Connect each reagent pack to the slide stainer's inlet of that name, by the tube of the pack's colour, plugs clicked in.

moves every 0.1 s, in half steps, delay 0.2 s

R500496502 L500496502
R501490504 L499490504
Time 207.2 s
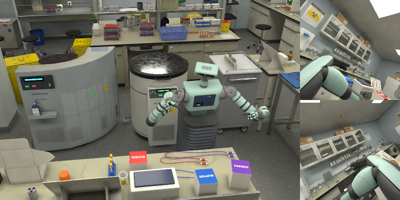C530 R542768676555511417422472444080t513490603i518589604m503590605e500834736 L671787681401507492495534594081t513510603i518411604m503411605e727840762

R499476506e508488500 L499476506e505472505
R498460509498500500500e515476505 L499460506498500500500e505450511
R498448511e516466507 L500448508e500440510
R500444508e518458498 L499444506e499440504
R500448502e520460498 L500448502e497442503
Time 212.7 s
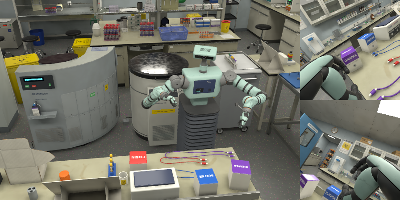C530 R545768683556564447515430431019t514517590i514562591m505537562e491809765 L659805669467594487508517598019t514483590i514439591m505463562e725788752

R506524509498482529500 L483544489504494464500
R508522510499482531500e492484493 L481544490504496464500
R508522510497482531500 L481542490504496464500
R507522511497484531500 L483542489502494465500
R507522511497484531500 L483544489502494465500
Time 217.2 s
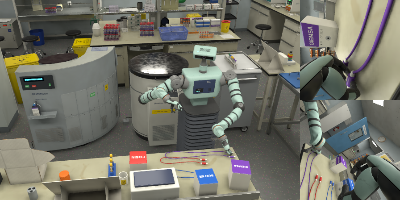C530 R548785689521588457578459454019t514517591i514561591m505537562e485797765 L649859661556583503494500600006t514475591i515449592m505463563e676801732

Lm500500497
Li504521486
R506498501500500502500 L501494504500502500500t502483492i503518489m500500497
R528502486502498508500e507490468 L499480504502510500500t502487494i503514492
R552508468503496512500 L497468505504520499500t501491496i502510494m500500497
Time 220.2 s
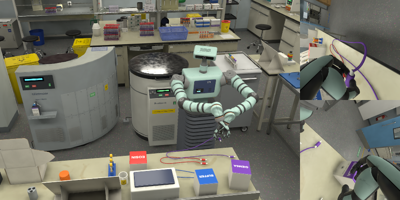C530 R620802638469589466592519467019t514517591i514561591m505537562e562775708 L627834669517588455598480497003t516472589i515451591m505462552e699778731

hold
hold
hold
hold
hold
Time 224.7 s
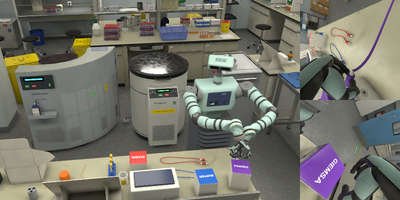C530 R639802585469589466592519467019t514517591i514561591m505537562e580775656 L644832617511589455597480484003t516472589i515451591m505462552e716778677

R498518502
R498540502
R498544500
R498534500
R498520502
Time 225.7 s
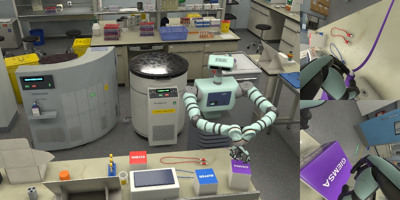C530 R639812585469589466592519467019t514517591i514561591m505537562e580781657 L644832617511589455597480484003t515473589i515451591m505462552e716778677

hold
Li505521482
hold
hold
hold
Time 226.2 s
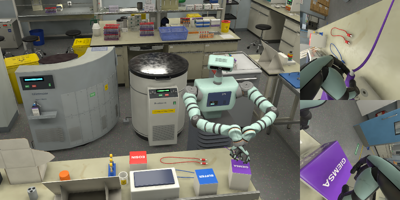C530 R639812585469589466592519467019t514517591i514561591m505537562e580781657 L644832617511589455597480484003t515473589i516451591m505462552e716778677

hold
hold
hold
hold
hold
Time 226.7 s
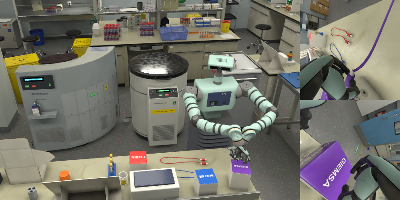C530 R639812585469589466592519467019t514517591i514561591m505537562e580781657 L644832617511589455597480484003t515473589i516451591m505462552e716778677

hold
hold
hold
hold
hold
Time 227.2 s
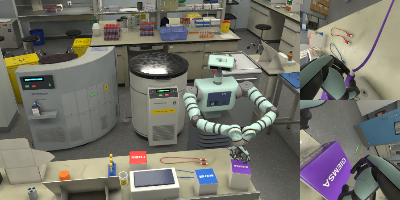C530 R639812585469589466592519467019t514517591i514561591m505537562e580781657 L644832617511589455597480484003t515473589i516451591m505462552e716778677

hold
R498518502500498498500 L503522497500504500500
R498536500 L508548492500508500500
R498540500 L510558488500510500500
R498534500 L510556488500510500500
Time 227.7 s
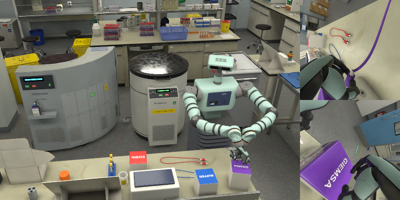C530 R639815585470589466593519468019t514517591i514561591m505537562e580782657 L645836616510589455596480482003t515473589i516451591m505462552e716780678

R498524502 L505546487
R499514504500500500500 L502534483498502498500
R499512504 L500522482498502498500
R499512504i500501502 L500510482
L499502488
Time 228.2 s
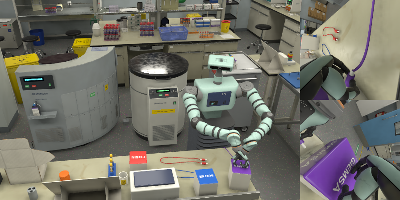C530 R639821584471589465593518467019t514517591i514561590m505537562e580785658 L646849612508589454595479476003t515473589i516451591m505462552e711790678

Ri499502503
hold
hold
Ri499503503
hold
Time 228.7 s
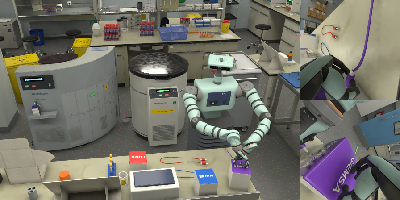C530 R639821584471589465593517467019t514517591i514560590m505537562e580785658 L646850609508589454595479476003t515473589i516451591m505462552e707791678

Lt502481491
Ri499504504
hold
Lt502482492i505520483
Lt501485494i504517486
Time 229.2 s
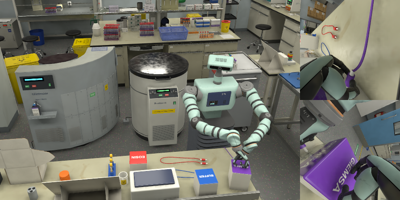C530 R639821584472589465593517467019t514517591i514560591m505537562e580785658 L646850609508588454595479476003t515473589i516452591m505462552e707791678

Ri499505503 Lt500489497i503514489m500500499
L502496498t500493499i502511492
L501496494t500492498
Ri499506504 L500496492t500491497
L498498492
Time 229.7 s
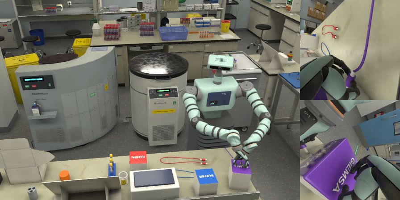C530 R639821584471589465593517467019t514517591i514560591m505537562e580785658 L646850609508589454595479476005t515475591i518452591m505462552e707791678

L498498492
L500498492t501490496m500500501
Ri499506503 Lt502488495i499511492
Ri499506503 Lt502486494i499513491
Lt502484492i501515489
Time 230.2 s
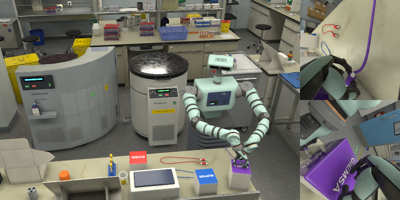C530 R639821585471589465593517467019t514517591i514561592m505537562e580785658 L646850607508589454595479476005t515475591i519453590m505462552e705791677

Ri499507503 Lt502481490i503516488
Lt502479489i504518487
Lt502478488i505519485
L502496500
hold
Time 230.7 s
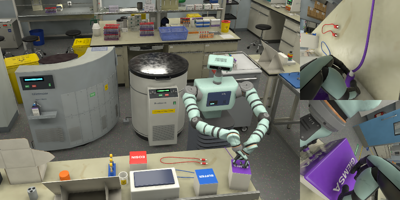C530 R639821585471589465593517467019t514517591i514561591m505537562e580785658 L646850607508588454595479476003t516473590i516452590m505462552e704791677

hold
R498516502 L501498494502504500500
R498518502 L500498490502508500500
Ri499507503 L499498488502508500500
L497498488502510500500
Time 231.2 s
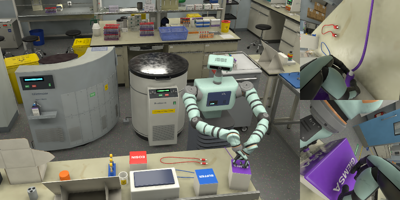C530 R639821585472589465593517467019t514517591i514561591m505537562e580785658 L645850607507589455594479473003t517473590i516452590m505462552e703791677

L497498488502510500500
L499498486502508500500
L500496484502508500500
L499496486502510500500
L500496490t498481489
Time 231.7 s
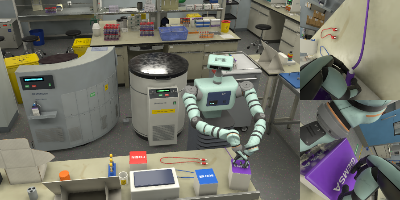C530 R639821585471589465593517467020t514517591i514562591m505537562e580786658 L645850605503590456591479465002t520472590i516452590m505462552e697791676

Ri499507504
hold
hold
hold
Ri500507504
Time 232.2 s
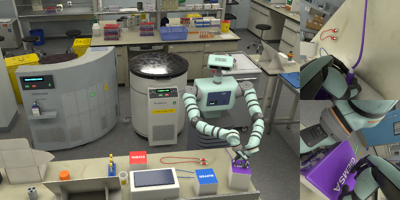C530 R639821585472589465593517467019t514517591i514562591m505537562e580786658 L645850604502590456590479462002t520472590i516452590m505462552e693791675

Lt496481489
hold
hold
Ri500507505 Lt498480487i504519488
hold
